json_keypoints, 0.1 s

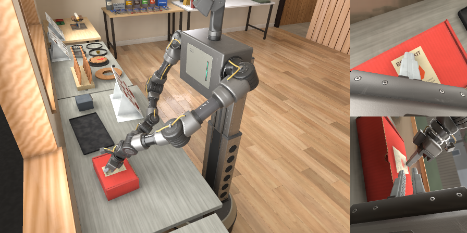R 520 -83 119, 82 57 -12, 14 0 99, 15. L 657 -24 96, 44 -37 -81, -64 -76 0, 0. Base. Camera 841 986 1125, -42 -71 -57, -87 50 3
{"right": {"points": [422.1, -150.6, 132.5, 517.6, -82.7, 101.2, 522.5, -82.6, 136.1]}, "left": {"points": [603.4, 20.6, 193.6, 650.4, -31.8, 95.9, 663.2, -16.5, 95.9]}, "base": [0.0, 0.0, 0.000]}

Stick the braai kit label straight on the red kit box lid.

{"right": {"points": [415.2, -197.9, 154.9, 507.9, -130.0, 103.7, 518.4, -129.8, 178.2]}, "left": {"points": [603.3, 20.8, 198.4, 649.3, -31.7, 100.2, 663.2, -15.3, 100.3]}}
